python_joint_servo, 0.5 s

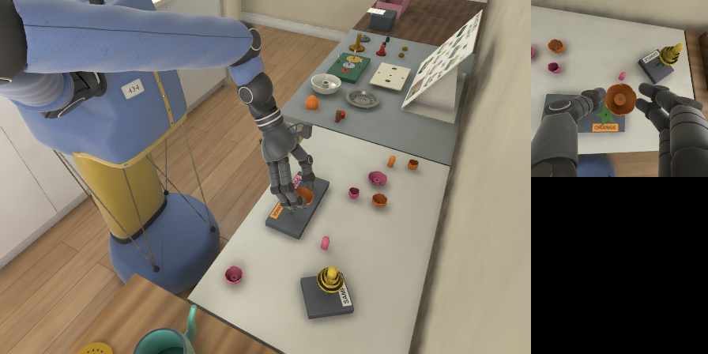R joints 132 32 -120 123 -72 -7 -93, 765 -163 144, 54 -12 -83, -4 -99 11, 52, tips 0 -35 180, 15 41 179, -15 39 181. Torso joints 530. Base. Camera 939 -704 749, -32 63 -70, 89 46 0
arm.servo_j([2.296, 0.554, -2.088, 2.147, -1.251, -0.131, -1.621])
arm.gripper.move(0.052)
arm.move_thumb(0.000, -0.035, 0.180)
arm.move_index(0.015, 0.041, 0.179)
arm.move_middle(-0.015, 0.039, 0.181)
torso.move(0.530)
base.move(0.000, 0.000, 0.000)

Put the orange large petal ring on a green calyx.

arm.servo_j([2.300, 0.553, -2.086, 2.149, -1.259, -0.116, -1.614])
arm.gripper.move(0.048)
arm.move_thumb(0.000, -0.033, 0.179)
arm.move_index(0.015, 0.041, 0.178)
arm.move_middle(-0.015, 0.035, 0.180)
